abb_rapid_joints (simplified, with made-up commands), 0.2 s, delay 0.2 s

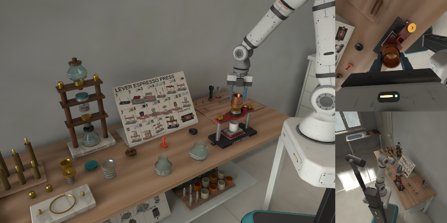R joints 34 11 133 0 36 62, 360 -203 208, 0 0 -100, -100 10 0, 48. Torso joints 539. Base. Camera 536 899 717, 13 -87 -47, -99 -13 -2
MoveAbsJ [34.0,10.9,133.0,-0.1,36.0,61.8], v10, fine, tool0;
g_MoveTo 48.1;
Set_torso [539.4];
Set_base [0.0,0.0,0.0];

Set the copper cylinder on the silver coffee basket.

MoveAbsJ [33.6,12.4,133.9,0.8,33.5,60.9], v80, fine, tool0;
g_MoveTo 40.2;
